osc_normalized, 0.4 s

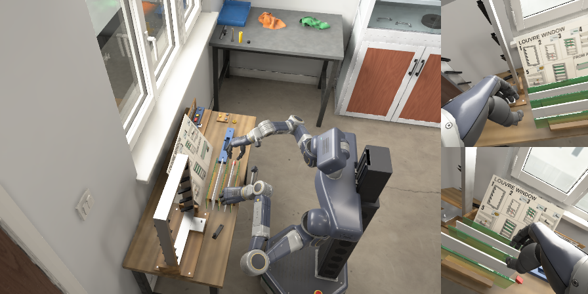R 491 -199 191, 18 26 -95, 98 0 19, 25, tips 15 25 125, 21 64 126, 4 65 126, -12 65 122, -27 69 109. L 469 59 210, 20 -33 -92, -97 -22 -13, 25, tips 15 -25 125, 21 -64 126, 4 -65 126, -13 -65 122, -27 -69 109. Base. Camera 309 996 1617, 14 -65 -74, -98 -20 -1

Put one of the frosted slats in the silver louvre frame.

[0.035, -0.002, -0.070, 0.000, 0.000, 0.000, 0.81, 0.000, 0.025, 0.001, 0.000, 0.005, 0.001, 0.000, -0.007, 0.001, 0.000, -0.003, 0.001, -0.001, -0.013, 0.001, 0.137, -0.482, -0.135, 0.171, -0.050, -0.288, 0.80, 0.000, -0.026, 0.001, 0.000, -0.005, 0.001, 0.000, 0.006, 0.001, 0.000, 0.004, 0.001, -0.001, 0.014, 0.001, 0.000, 0.000, 0.000]
